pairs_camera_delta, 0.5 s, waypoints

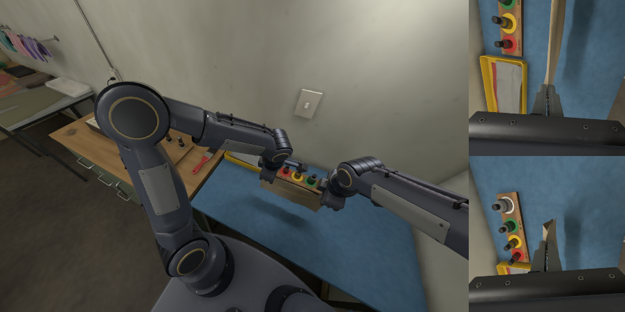R 310 144 547, 12 47 88, -45 81 -37, 2. L 137 75 606, 12 46 88, -45 81 -37, 2. Base. Camera 1539, 0 -66 -76

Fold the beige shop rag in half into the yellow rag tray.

R: position x=-29 y=-16 z=+13 rotation rx=+1.3 ry=+0.3 rz=-0.3 grip=-2 | L: position x=-28 y=-16 z=+13 rotation rx=+1.0 ry=+0.1 rz=+0.0 grip=-2 | base forward=+0 left=+0 turn_left=+0.0
